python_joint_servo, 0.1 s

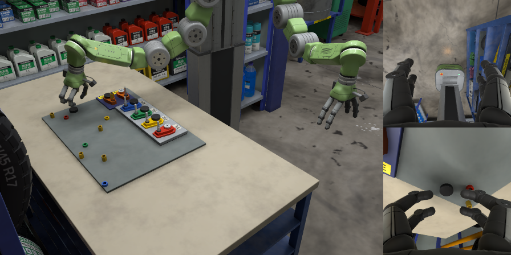R joints 103 19 32 60 130 120 81, -86 -738 62, -20 -18 -96, 68 -74 0, 47, tips 18 -31 130, 18 31 131, -18 32 130, -18 -32 131. L joints -15 31 22 59 122 145 -133, 601 57 77, 0 0 -100, 0 -100 0, 126, tips 18 74 147, 18 -74 147, -18 -74 147, -18 74 147. Torso joints 744. Base. Camera 1335 -1005 826, -72 42 -55, 51 86 -1
right.servo_j([1.805, 0.332, 0.550, 1.045, 2.274, 2.094, 1.416])
right.gripper.move(0.047)
right.move_thumb(0.018, -0.031, 0.130)
right.move_index(0.018, 0.031, 0.131)
right.move_middle(-0.018, 0.032, 0.130)
right.move_ring(-0.018, -0.032, 0.131)
left.servo_j([-0.261, 0.533, 0.384, 1.026, 2.136, 2.529, -2.315])
left.gripper.move(0.126)
left.move_thumb(0.018, 0.074, 0.147)
left.move_index(0.018, -0.074, 0.147)
left.move_middle(-0.018, -0.074, 0.147)
left.move_ring(-0.018, 0.074, 0.147)
torso.move(0.744)
base.move(0.000, 0.000, 0.000)

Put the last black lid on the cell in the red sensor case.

right.servo_j([1.801, 0.461, 0.416, 0.959, 2.237, 2.008, 1.761])
right.move_index(0.018, 0.031, 0.130)
left.servo_j([-0.260, 0.526, 0.401, 1.013, 2.140, 2.524, -2.313])
torso.move(0.743)
